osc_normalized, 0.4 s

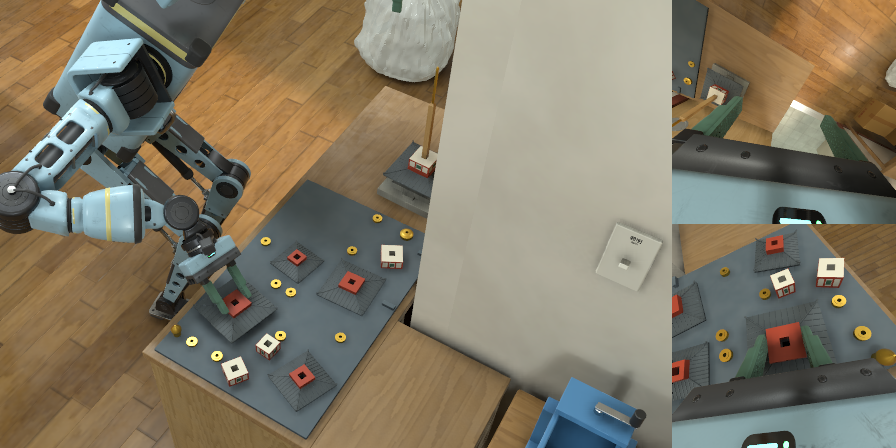R 409 -533 809, 64 -36 -68, -49 -87 1, 47. L 567 162 1130, 0 0 -100, 0 100 0, 110. Base. Camera 854 -1401 2143, -17 64 -75, 96 29 2

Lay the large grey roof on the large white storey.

[0.181, 0.429, 0.389, 0.004, 0.001, 0.037, 0.30, 0.000, 0.000, 0.000, 0.000, 0.000, 0.000, -1.00, 0.000, 0.000, 0.000]
